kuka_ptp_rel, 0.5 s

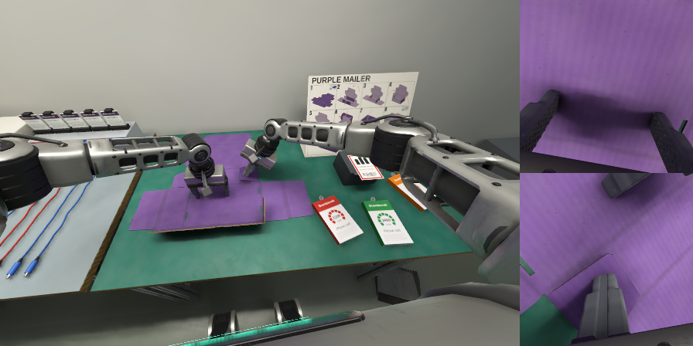R joints 70 20 -94 61 102 -53 57, 532 -29 31, 3 47 -88, 40 80 45, 0. L joints 77 23 -106 80 81 -67 57, 469 97 15, 1 0 -100, 6 100 0, 90. Torso joints 432. Base. Head -9 50. Camera 113 -12 521, 64 -10 -76, -15 -99 0

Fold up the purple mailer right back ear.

R: PTP_REL {A1 -0.06, A2 0.06, A3 -0.08, A4 0.22, A5 -0.25, A6 0.22, A7 0.16}
R: GRIP(0.4)
